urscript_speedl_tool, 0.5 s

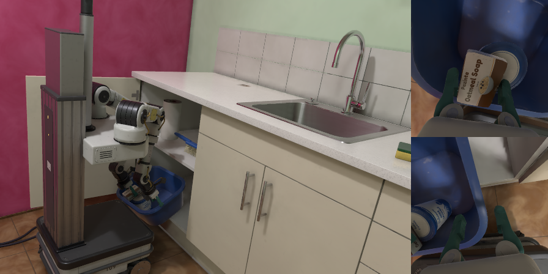R -143 906 1631, 42 83 36, 69 -3 -72, 51. L -306 945 1781, 39 86 34, 70 -3 -72, 70. Camera 1054, 4 31 95, 99 -12 0

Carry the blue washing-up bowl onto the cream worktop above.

speedl(in_tool([0.000, 0.000, 0.000, 0.00, 0.00, 0.00]), a=5) # right
rq_move(73) # right
speedl(in_tool([-0.001, -0.001, -0.001, 0.00, 0.00, 0.00]), a=5) # left
rq_move(70) # left
